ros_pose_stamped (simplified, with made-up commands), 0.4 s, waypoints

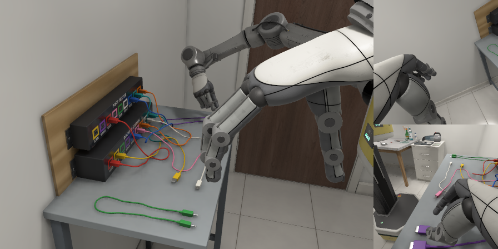R 502 -485 60, -55 9 -83, 16 99 0, 16, tips 15 28 134, 16 74 136, 7 47 80, -11 44 71. L 462 402 397, 0 0 -100, -100 0 0, 104, tips 9 10 133, 25 -112 135, 6 -113 135, -11 -113 131. Base. Camera 535 696 585, 6 -89 -46, -100 -8 4
right_pose: {position: {x: 0.5019, y: -0.4850, z: 0.0599}, orientation: {x: -0.077, y: -0.954, z: -0.022, w: 0.289}}
right_gripper: {position: 0.0156}
right_thumb: {thumb_x: 0.0149, thumb_y: 0.0284, thumb_z: 0.1340}
right_index: {index_x: 0.0161, index_y: 0.0738, index_z: 0.1357}
right_middle: {middle_x: 0.0070, middle_y: 0.0465, middle_z: 0.0798}
right_ring: {ring_x: -0.0107, ring_y: 0.0436, ring_z: 0.0711}
left_pose: {position: {x: 0.4620, y: 0.4017, z: 0.3969}, orientation: {x: 0.707, y: -0.707, z: -0.001, w: 0.000}}
left_gripper: {position: 0.1037}
left_thumb: {thumb_x: 0.0088, thumb_y: 0.0099, thumb_z: 0.1331}
left_index: {index_x: 0.0249, index_y: -0.1125, index_z: 0.1348}
left_middle: {middle_x: 0.0065, middle_y: -0.1126, middle_z: 0.1353}
left_ring: {ring_x: -0.0114, ring_y: -0.1132, ring_z: 0.1313}
base: {forward: 0.0000, left: 0.0000, turn_left: 0.000}

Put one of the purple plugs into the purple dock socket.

right_pose: {position: {x: 0.5115, y: -0.4983, z: 0.0435}, orientation: {x: -0.093, y: -0.950, z: -0.030, w: 0.297}}
right_gripper: {position: 0.0157}
right_thumb: {thumb_x: 0.0145, thumb_y: 0.0287, thumb_z: 0.1341}
right_index: {index_x: 0.0160, index_y: 0.0734, index_z: 0.1356}
right_middle: {middle_x: 0.0069, middle_y: 0.0467, middle_z: 0.0801}
right_ring: {ring_x: -0.0113, ring_y: 0.0436, ring_z: 0.0707}
left_pose: {position: {x: 0.4628, y: 0.4016, z: 0.3967}, orientation: {x: 0.707, y: -0.707, z: -0.001, w: 0.000}}
base: {forward: 0.0001, left: 0.0000, turn_left: 0.000}
